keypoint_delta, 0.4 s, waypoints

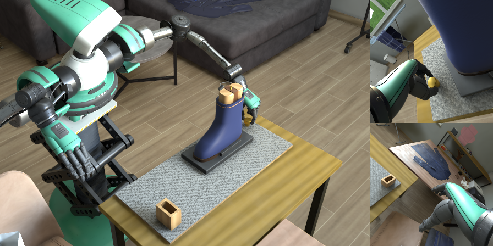R -306 862 890, 0 100 0, 80 0 -59, 96, tips 15 -12 123, 21 106 124, 4 106 125, -13 107 122, -28 104 102. L 271 1193 1500, 0 100 -1, -77 0 64, 15, tips 15 -26 124, 15 -68 126, 6 -43 66, -10 -40 59, -21 -40 53. Camera 1239, 0 63 78, 100 0 0

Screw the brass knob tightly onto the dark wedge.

R500500500 L500426499511500490488501509t501485496i502515495m500499497r500499498l500499498
